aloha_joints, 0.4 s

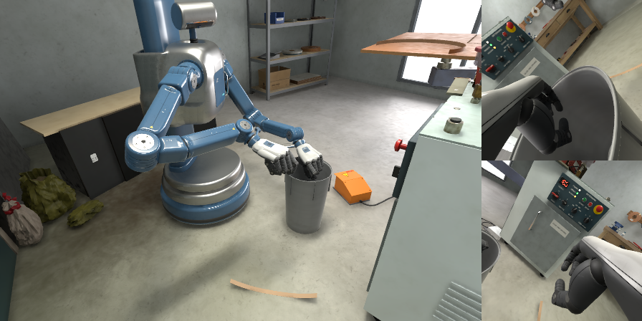R joints -4 76 -22 140 4 -72 84, 575 -424 532, 32 -11 -94, 89 -30 34, 11, tips 24 44 155, 25 90 156, 9 62 105, -14 57 94, -30 55 84. L joints 26 11 -48 90 33 -41 -20, 710 -161 346, 32 -21 -92, -42 84 -34, 9, tips 25 -45 155, 25 -88 157, 9 -62 97, -14 -58 87, -31 -56 79. Torso joints 10. Camera 634 -1420 1204, -21 83 -51, 97 22 -5
[0.449, 0.191, -0.843, 1.564, 0.574, -0.715, -0.354, 0.06, 0.025, -0.045, 0.155, 0.025, -0.088, 0.157, 0.009, -0.062, 0.097, -0.014, -0.058, 0.087, -0.031, -0.056, 0.079, -0.070, 1.320, -0.383, 2.436, 0.065, -1.257, 1.470, 0.08, 0.024, 0.044, 0.155, 0.025, 0.090, 0.156, 0.009, 0.062, 0.105, -0.014, 0.057, 0.094, -0.030, 0.055, 0.084, 0.010]

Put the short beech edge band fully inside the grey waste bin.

[0.453, 0.193, -0.838, 1.585, 0.571, -0.736, -0.343, 0.08, 0.025, -0.043, 0.155, 0.025, -0.089, 0.157, 0.009, -0.062, 0.105, -0.014, -0.058, 0.092, -0.030, -0.056, 0.083, -0.068, 1.328, -0.389, 2.426, 0.097, -1.233, 1.448, 0.12, 0.024, 0.039, 0.155, 0.024, 0.095, 0.156, 0.009, 0.062, 0.105, -0.015, 0.058, 0.093, -0.030, 0.055, 0.084, 0.010]
